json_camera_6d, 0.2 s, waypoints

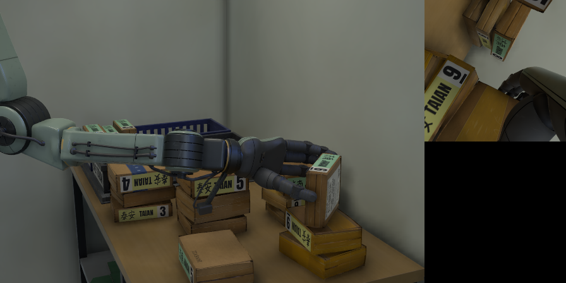R 199 78 1070, 90 31 -31, 38 -23 89, 115, tips 20 -17 145, 27 133 144, 6 131 147, -16 131 143. Base. Camera 521, -1 -96 -27
{"arm": {"position": [0.199, 0.078, 1.070], "rotation": [-0.200, 0.923, 0.329, 0.385, -0.235, 0.893], "gripper": 0.115, "thumb": [0.020, -0.017, 0.145], "index": [0.027, 0.133, 0.144], "middle": [0.006, 0.131, 0.147], "ring": [-0.016, 0.131, 0.143]}, "base": [0.000, 0.000, 0.000]}

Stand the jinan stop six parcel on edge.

{"arm": {"position": [0.199, 0.075, 1.070], "rotation": [-0.202, 0.923, 0.329, 0.385, -0.234, 0.893], "gripper": 0.115, "thumb": [0.019, -0.019, 0.143], "index": [0.027, 0.136, 0.142], "middle": [0.006, 0.134, 0.145], "ring": [-0.016, 0.134, 0.141]}, "base": [0.000, 0.000, 0.000]}
